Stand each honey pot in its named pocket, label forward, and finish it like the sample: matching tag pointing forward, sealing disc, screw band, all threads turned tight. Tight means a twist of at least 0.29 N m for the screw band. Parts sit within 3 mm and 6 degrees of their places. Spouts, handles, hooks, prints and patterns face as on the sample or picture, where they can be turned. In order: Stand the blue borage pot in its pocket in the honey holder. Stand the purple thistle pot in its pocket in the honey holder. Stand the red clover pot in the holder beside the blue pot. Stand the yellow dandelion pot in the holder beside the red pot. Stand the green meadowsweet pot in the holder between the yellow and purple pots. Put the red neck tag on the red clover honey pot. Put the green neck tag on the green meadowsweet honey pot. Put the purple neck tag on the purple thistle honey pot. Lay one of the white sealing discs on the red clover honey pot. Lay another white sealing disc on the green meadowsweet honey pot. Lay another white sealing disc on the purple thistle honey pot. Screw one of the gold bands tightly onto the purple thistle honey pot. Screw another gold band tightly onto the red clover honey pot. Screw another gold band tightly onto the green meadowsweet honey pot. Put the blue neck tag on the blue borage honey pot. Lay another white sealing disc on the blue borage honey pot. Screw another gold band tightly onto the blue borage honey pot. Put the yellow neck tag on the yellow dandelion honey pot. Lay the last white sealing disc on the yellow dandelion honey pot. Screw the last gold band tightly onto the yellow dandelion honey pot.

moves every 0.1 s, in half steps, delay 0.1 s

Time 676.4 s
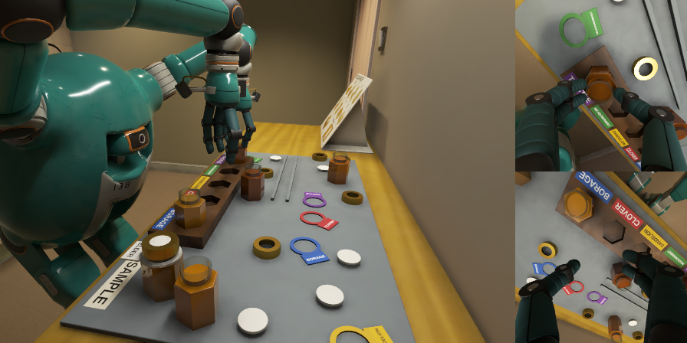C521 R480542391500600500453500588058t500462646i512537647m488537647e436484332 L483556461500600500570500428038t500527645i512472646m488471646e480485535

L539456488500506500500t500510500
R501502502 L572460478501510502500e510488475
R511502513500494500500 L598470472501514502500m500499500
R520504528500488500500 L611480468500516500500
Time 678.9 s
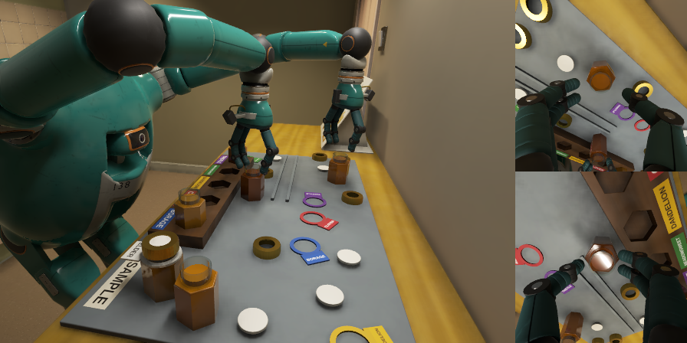C521 R495557413500600500426500567045t500469646i512531647m488531647e455493351 L552550441500600500541500409059t500538645i512463646m488463646e497496491

R500502500t500506500i500494500m500495500
Rt500506500i500494500m500495500
Rt500506500i500494500m500495500
Rt500505499i500496499m500497499
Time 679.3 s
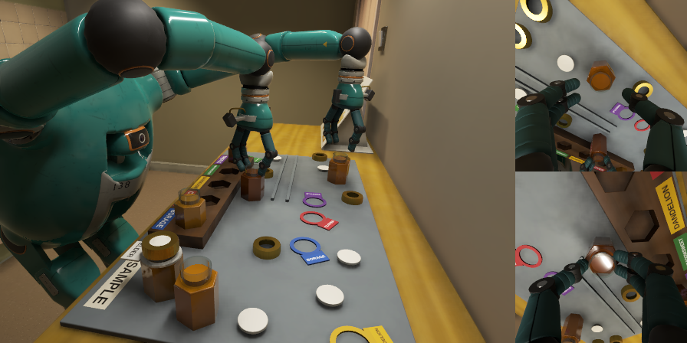C521 R495558413500600500426500567033t500475646i512524647m488525647e455494351 L552550441500600500541500409059t500538645i512463646m488463646e497496491

Rt500513495i500490496m500490497
Rt500522491i500483494m500484495
R500498500t500524490i500481493m500482494
R500482500500496500500t500524490i500481494m500481494
R497464499500488500500
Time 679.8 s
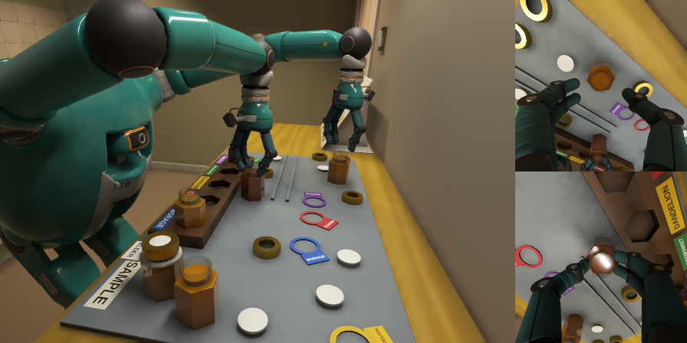C521 R495558413500600500425500567029t500477645i512523647m488524647e455494351 L552550441500600500541500409059t500538645i512463646m488463646e497496491

R487446491500468500500
R472434480502444499500i500481493e475472477
R454444465501424502500e467482456
R440464454501416502500e463494442
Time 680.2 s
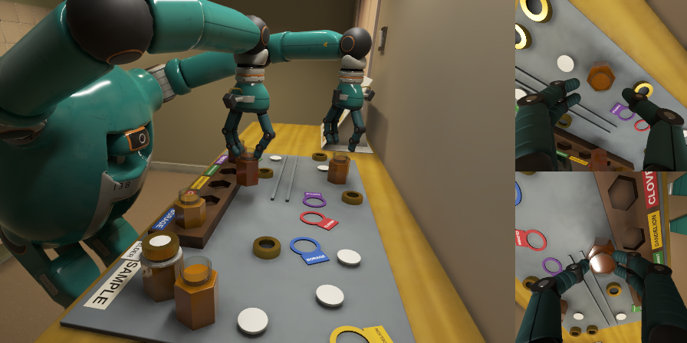C521 R491546410501600500409501541029t500477645i512523647m488524646e452490349 L552550441500600500541500409059t500538645i512463646m488463646e497496491

R431488449500414500500e459506433
R430504448500416500500e457512434
R440516454499428503500 L500500500
R454522465501444502500
